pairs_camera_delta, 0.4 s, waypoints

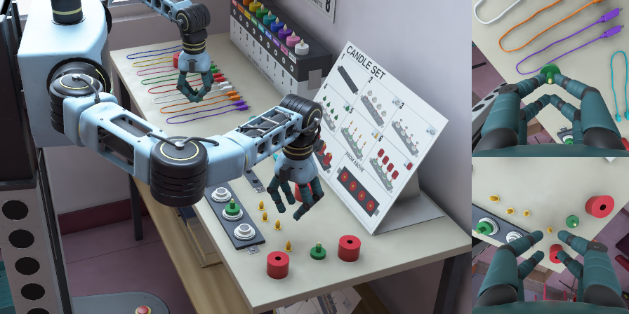R 121 102 1468, 0 83 56, 80 33 -50, 20, tips 18 -18 131, 19 19 131, -19 18 131, -19 -18 131. L -109 -168 1905, 0 83 56, 100 5 -7, 6, tips 19 11 130, 19 -12 130, -19 -6 129, -19 5 129. Base. Camera 1015, 0 -83 -56

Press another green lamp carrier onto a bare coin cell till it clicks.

R: position x=+0 y=+0 z=+0 rotation rx=+0.1 ry=+0.0 rz=+0.0 thumb thumb_x=+0 thumb_y=+0 thumb_z=+0 index index_x=+0 index_y=+0 index_z=+0 middle middle_x=+0 middle_y=+0 middle_z=+0 ring ring_x=+0 ring_y=+0 ring_z=+0 | L: position x=+32 y=+80 z=-144 rotation rx=-0.4 ry=+0.1 rz=+0.0 grip=-6 thumb thumb_x=+0 thumb_y=-9 thumb_z=-4 index index_x=+0 index_y=+14 index_z=-7 middle middle_x=+0 middle_y=+10 middle_z=-5 ring ring_x=+0 ring_y=-10 ring_z=-5 | base forward=+0 left=+0 turn_left=+0.0
